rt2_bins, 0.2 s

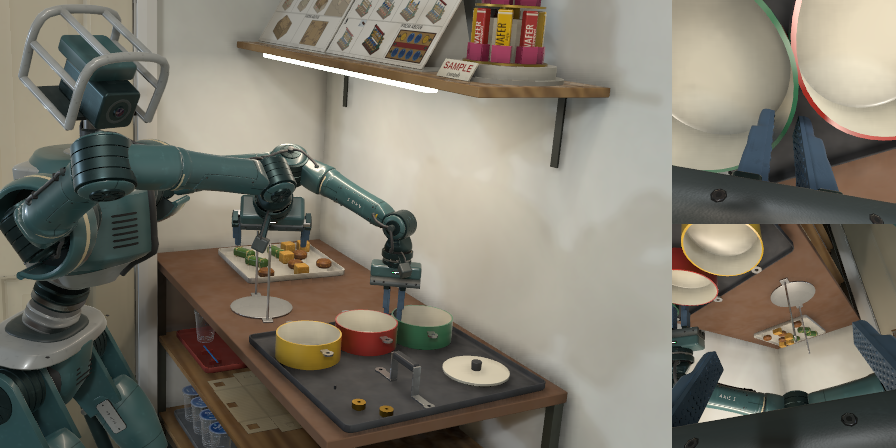R 399 -10 290, -22 68 -70, -95 -30 0, 110. L 591 318 49, 0 0 -100, -99 -13 0, 18. Base. Camera 842 -1461 725, -21 94 -26, 97 23 5

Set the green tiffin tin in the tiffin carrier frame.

0 128 128 128 128 128 128 0 128 127 128 128 127 129 232 128 128 128
